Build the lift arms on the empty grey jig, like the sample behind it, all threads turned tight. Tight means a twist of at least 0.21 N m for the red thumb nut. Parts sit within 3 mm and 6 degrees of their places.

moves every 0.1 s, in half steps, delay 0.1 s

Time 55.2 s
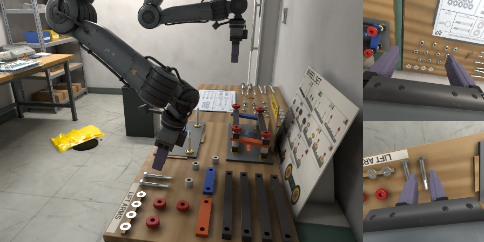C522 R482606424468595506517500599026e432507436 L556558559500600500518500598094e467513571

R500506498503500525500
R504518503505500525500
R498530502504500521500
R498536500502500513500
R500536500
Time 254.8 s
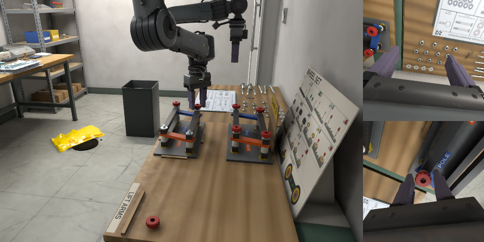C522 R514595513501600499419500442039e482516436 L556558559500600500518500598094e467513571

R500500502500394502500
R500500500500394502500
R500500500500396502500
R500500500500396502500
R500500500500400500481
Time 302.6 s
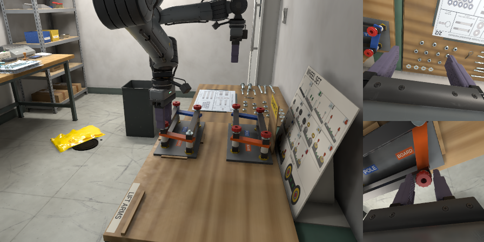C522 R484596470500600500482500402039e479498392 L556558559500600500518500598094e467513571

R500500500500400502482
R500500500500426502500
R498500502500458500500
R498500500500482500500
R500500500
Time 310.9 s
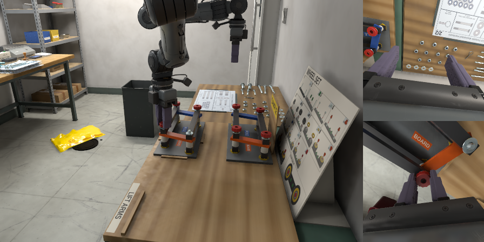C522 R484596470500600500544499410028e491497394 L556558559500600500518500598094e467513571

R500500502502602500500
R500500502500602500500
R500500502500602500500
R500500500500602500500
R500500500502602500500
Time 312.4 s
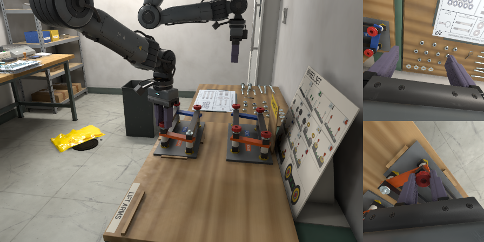C522 R484596470500600500430500572028e441499403 L556558559500600500518500598094e467513571

R500500500500600500500
R500500500500600500500
R500500500500600500500
R500500500498602500500
R500500500498600502500
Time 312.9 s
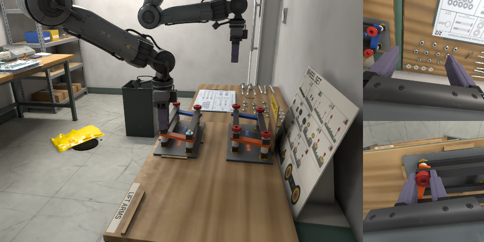C522 R484596470500600501519499598028e425498418 L556558559500600500518500598094e467513571

R500500500500592502500
R500500500500582500500
R500500500500576500500
R500500500500572500500
R500500500500566500500
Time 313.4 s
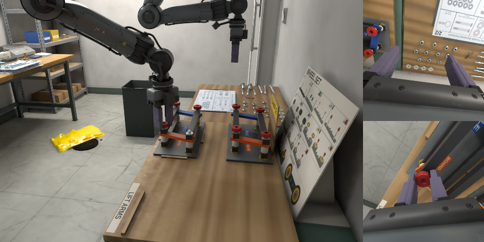C522 R484596470500600500583500556029e415496439 L556558559500600500518500598094e467513571

R500500500500558500500
R500500500498546500500
R500500500498534500500
R500500500500520500500e499498514
hold
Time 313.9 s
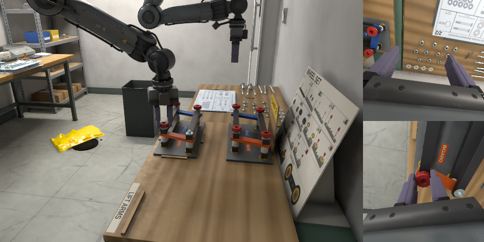C522 R484596470500600500599500516028e412493454 L556558559500600500518500598094e467513571

hold
R500500498500504500514
hold
hold
hold
R500500502
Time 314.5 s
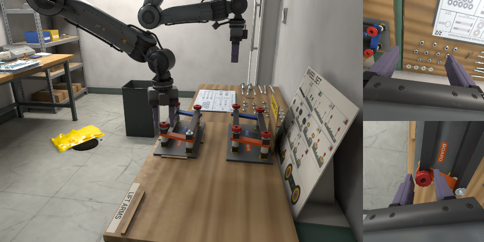C522 R484596470500600500599500514042e412493454 L556558558500600500518500598094e467513571

R500500502500500500500
hold
R502500500e505508462
Re510514427
Re516516416
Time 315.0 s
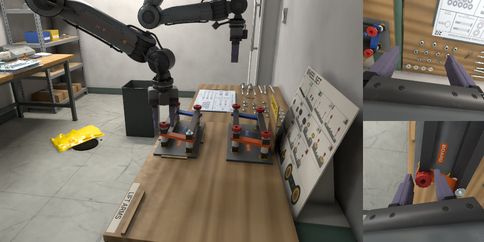C522 R484596470500600500599500514042e413494451 L556558559500600500518500598094e467513571

Re520514418
Re525510421
Re528508426
Re531508433
R500500502e532506437
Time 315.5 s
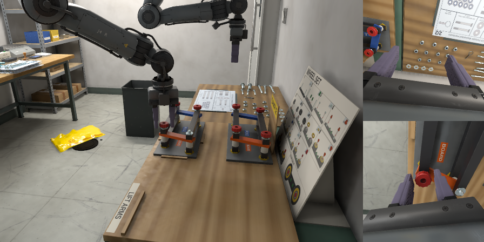C522 R484596470500600499599500514042e419497429 L556558559500600500518500598094e467513571

Re536504442
Re537504446
Re538502448
Re540502453
Re541500457
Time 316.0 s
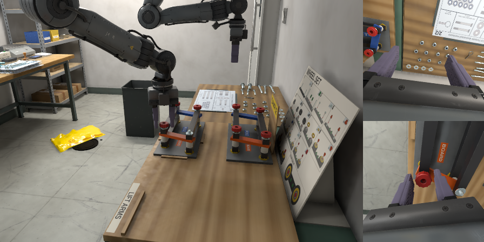C522 R484596470500600499599500514042e430499412 L556558559500600500518500598094e467513571

Re542500459
R501486496502500500500e523492466
R500466490506502501500e490480476
R503464476512504500500e458468486
R506480458520506500500e447460490
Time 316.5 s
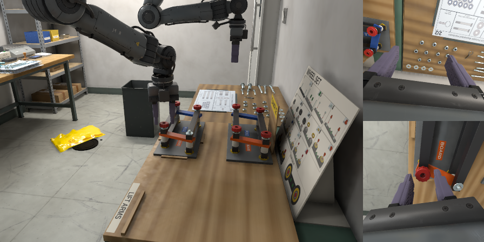C522 R485591467500600504599499513042e434495402 L556558559500600500518500598094e467513571

R506490446525508499500e454460485
R506494436529508499500e475462473
R507498430533508500500
R508502426535508500500
R508506426535508500500
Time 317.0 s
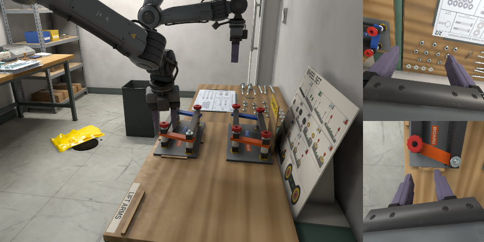C522 R487590452502596528600496505042e428486396 L556558559500600500518500598094e467513571

R510512429535510500500
R511520429535510500500
R511526429533510500500
R512530427533510500500
R512536427535510498500
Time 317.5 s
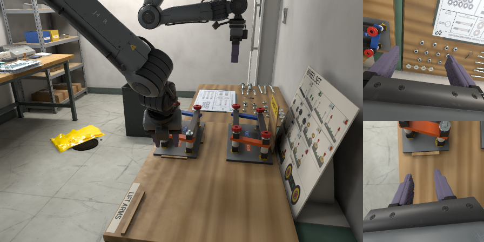C522 R489595432506582557600497494042e434482387 L556558559500600500518500598094e467513571

R511538431533510498500e580538495
R509534443527508499500e589530491
R507530452520506500500e593528495
R504530458518506501500e603532505
R502524466516504501500e603532514
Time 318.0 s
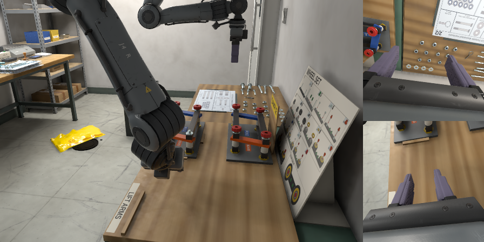C522 R492604416512564576599499486042e455491386 L556558558500600500518500598094e467513571

R503518472512504500500e594530522
R501516476508504501500
R502510480504500501500
hold
R498500498
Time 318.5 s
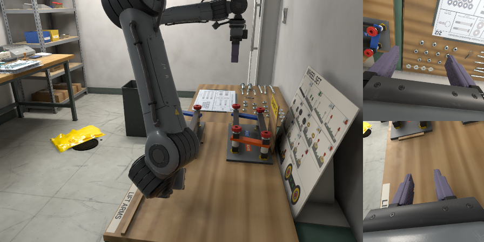C522 R493607409513557581599500484042e478498391 L556557559500600500518500598094e467513571

hold
hold
B500495500
B500483500
B501469500
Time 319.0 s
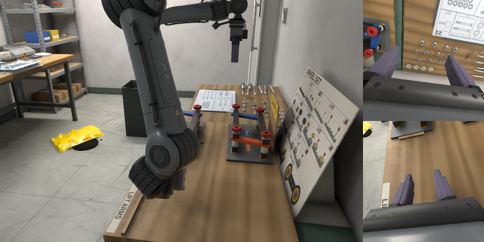C522 R492608408513557581599500484042e478498391 L556557558500600500518500598094e467513570

B501457500
B501447500
B501441500
B501439499
B501441499
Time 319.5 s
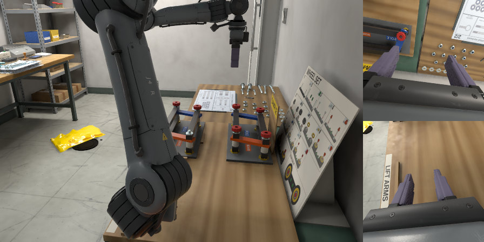C522 R488607381513557581599500484042e474498367 L552558531500600500518500598094e463513546

B501445500
B501453500
B501464500
B500477500
B500490500
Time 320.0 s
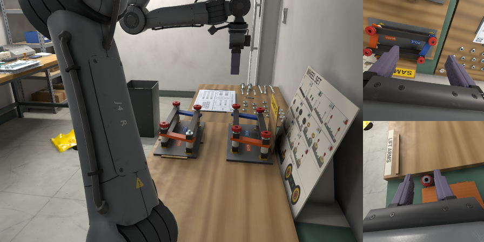C522 R483607355513558581599500484042e470498339 L547558504500600500518500598094e459513519

hold
hold
hold
hold
hold
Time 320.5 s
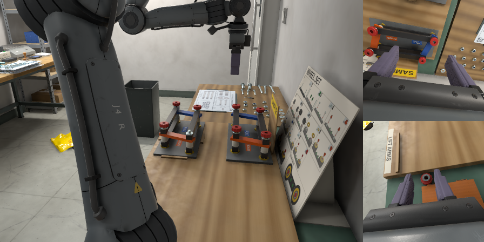C522 R483607355513557581599500484042e469498337 L547558504500600500518500598094e458513516

hold
R501520504
R504540511
R508540522
R507534526
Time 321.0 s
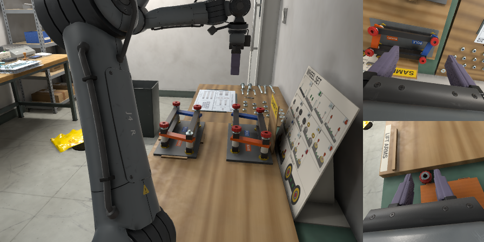C522 R484613356513557581599500484042e472501342 L547558504500600500518500598094e458513516

R504526523
R504518523
R502510513
hold
hold
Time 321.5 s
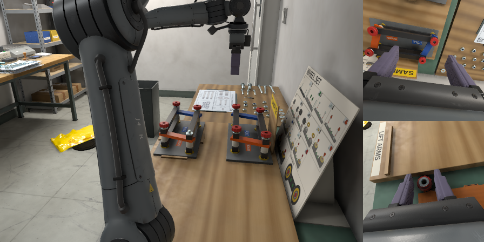C522 R485618361513557581599500484042e474505348 L547558504500600500518500598094e458513516

R500500500500502500478
hold
R500502500
hold
hold
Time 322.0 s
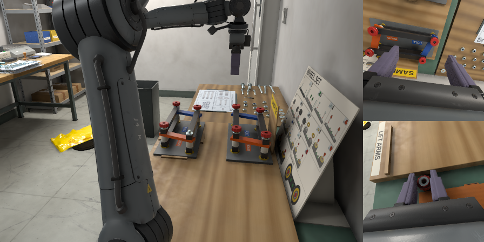C522 R485618361514557581598500483029e474505348 L547558504500600500518500598094e458513516

hold
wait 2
R499480504498500500500e476474455
R500458510e439450415
R504452511494498501500e406442417
R508460520487498504500e397450444
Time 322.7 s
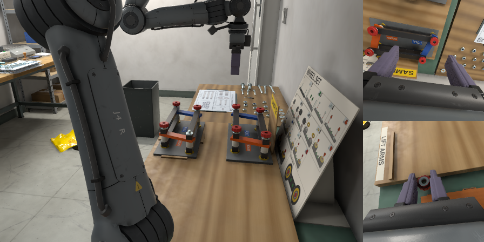C522 R485613362514559580598500483028e467500340 L547558504500600500518500598094e458513516

R514466525483500503500e404460470
R515474529477500502500e414472490
R517486538471500503500e427480500
R521498549467500504500
R523504553464500505500
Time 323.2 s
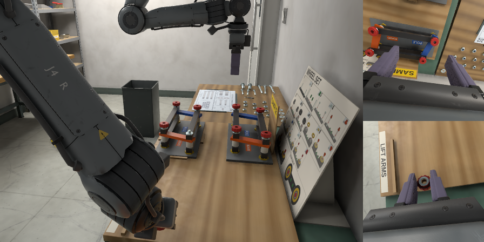C522 R489606373510577562599500483028e440490332 L547558504500600500518500598094e458513516

R523506553462500505500
R521506553462500505500e478520530
R519506552464500505500e477534549
R519506552464500507500e478542563
R519506550462500507500e482546574
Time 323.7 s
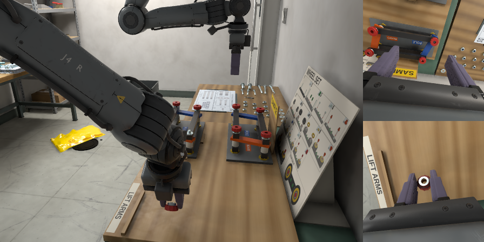C522 R494608386506593536599500483028e435494339 L547558504500600500518500598094e458513516

R521504549462500505500e485546581
R519504548462500505500e491542580
R519504550462500507500e505536570
R519502552464500507500e532532547
R519502552464500507500
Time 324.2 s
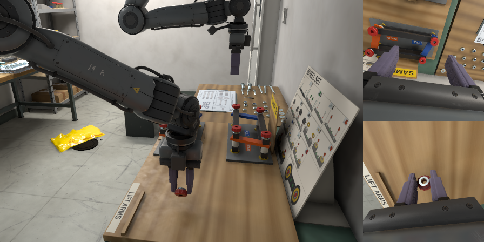C522 R500609401500600499599500483028e435507361 L547558504500600500518500598094e458513516

R517502548462500507500
R519500548462500505500
R519500548464500505500
R519500550464500507500
R519498552464500507500
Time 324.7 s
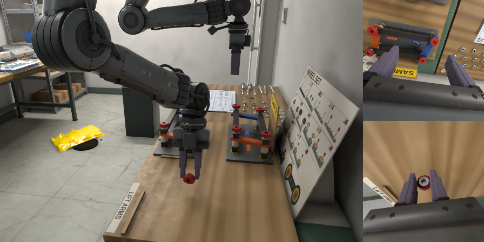C522 R505609413494594468599500483028e457514366 L547558504500600500518500598094e458513516

R521496553464500505500
R518502544469500504500
R512512531479500504500
R505524515489500504500
R501532504
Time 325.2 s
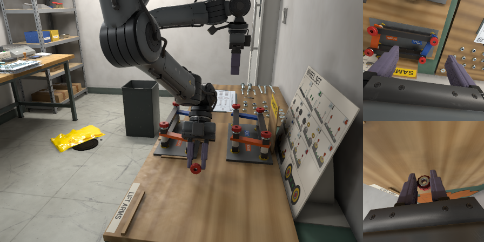C522 R510610425490582443598500483028e476516389 L547558504500600500518500598094e458513516

R498528502500500500514
R498514502
R500504500
hold
hold
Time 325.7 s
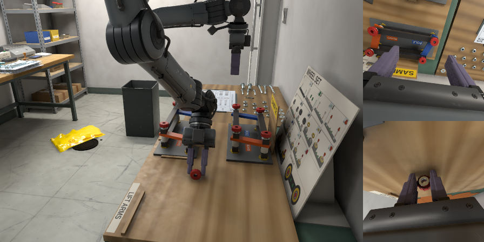C522 R510615425490581443598500483035e478516395 L547558504500600500518500598094e458513516

hold
hold
hold
hold
hold
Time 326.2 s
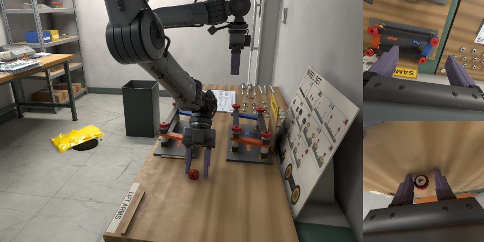C522 R510615425490581443598500483042e478516395 L547558504500600500518500598094e458513516

hold
R498486498509500498500
R499474496519500495500
R498478489527500495500
R498488491534500494500
